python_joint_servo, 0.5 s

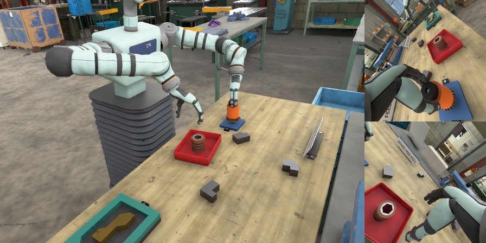R joints 93 83 -83 119 -132 67 -137, 525 -247 171, -1 0 -100, 99 10 -1, 74, tips 13 -4 105, 18 83 106, 3 82 106. L joints 75 45 -57 92 100 -70 13, 553 51 113, 0 1 -100, -45 89 1, 47, tips 13 -9 105, 18 -69 106, 4 -69 105. Torso joints 211. Base. Camera 975 -897 594, -52 70 -48, 82 56 -6
right.servo_j([1.626, 1.453, -1.449, 2.080, -2.312, 1.172, -2.384])
right.gripper.move(0.074)
right.move_thumb(0.013, -0.004, 0.105)
right.move_index(0.018, 0.083, 0.106)
right.move_middle(0.003, 0.082, 0.106)
left.servo_j([1.301, 0.793, -0.992, 1.603, 1.744, -1.223, 0.230])
left.gripper.move(0.047)
left.move_thumb(0.013, -0.009, 0.105)
left.move_index(0.018, -0.069, 0.106)
left.move_middle(0.004, -0.069, 0.105)
torso.move(0.211)
base.move(0.000, 0.000, 0.000)

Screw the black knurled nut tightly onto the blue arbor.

right.servo_j([1.627, 1.452, -1.450, 2.079, -2.312, 1.172, -2.385])
right.move_index(0.018, 0.083, 0.105)
right.move_middle(0.003, 0.083, 0.106)
left.servo_j([1.430, 0.716, -1.180, 1.788, 1.330, -1.736, 1.889])
